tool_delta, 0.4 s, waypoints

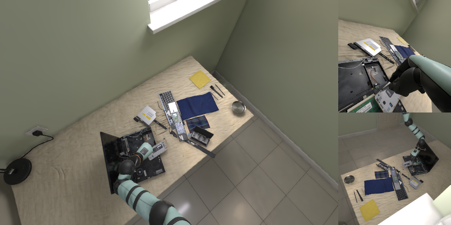R -147 901 114, 1 100 8, 58 -7 81, 0, tips 15 39 124, 21 53 126, 5 50 124, -12 43 55, -28 40 51. Base. Camera 1777, 0 93 38, 100 0 0

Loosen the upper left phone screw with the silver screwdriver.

R500499502499500480500t501516494i499489495m500495497r500499501l500500500 B500500500
